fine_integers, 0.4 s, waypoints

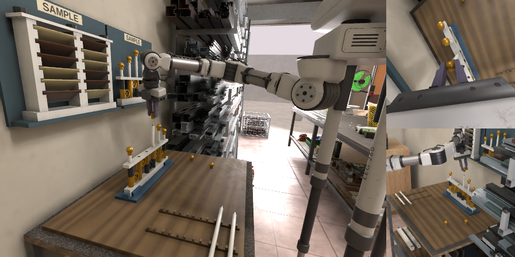R 827 -56 305, 10 -26 -96, -95 26 -17, 21. Base. Camera 448 700 447, 24 -94 -24, -96 -26 4
82711,-5621,30469,18185,-24268,4151,2089,0,0,0

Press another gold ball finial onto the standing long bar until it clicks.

82710,-5609,29519,18198,-24259,4179,0,13,-1,1
